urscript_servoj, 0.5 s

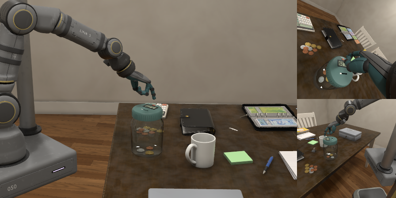R joints -76 9 2 111 -20 25 29, 174 455 192, 0 0 -100, 44 90 0, 0, tips 27 65 79, 24 93 102, 5 34 54. Torso joints 490. Camera 1306 -638 752, -67 67 -33, 70 71 1
servoj([-1.3246, 0.1566, 0.0276, 1.9314, -0.3489, 0.4417, 0.5052])
rq_move(255)
set_thumb([0.027, 0.065, 0.079])
set_index([0.024, 0.093, 0.102])
set_middle([0.005, 0.034, 0.054])
set_torso([0.490])

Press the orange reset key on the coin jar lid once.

servoj([-1.3332, 0.1724, 0.0188, 1.9550, -0.3780, 0.4048, 0.5378])
set_index([0.024, 0.093, 0.101])
